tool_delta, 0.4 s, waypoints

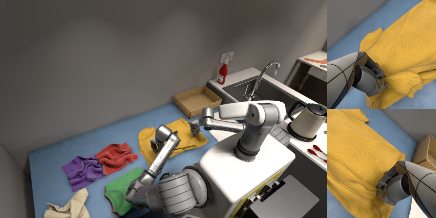R 291 1043 925, 18 95 -26, -54 32 78, 0, tips 18 49 131, 24 63 135, 6 62 135, -11 58 131. L 34 1032 766, 18 95 -26, 54 -31 -78, 1, tips 18 -46 133, 24 -63 136, 6 -62 135, -11 -57 132. Base. Camera 1081, 4 66 75, 100 -5 0

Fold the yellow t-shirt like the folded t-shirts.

R500504505504499500500t501516493i498486495m500493497r500499500 L500493511496501500499t502480491i499516494m500508497r500500500 B500500500
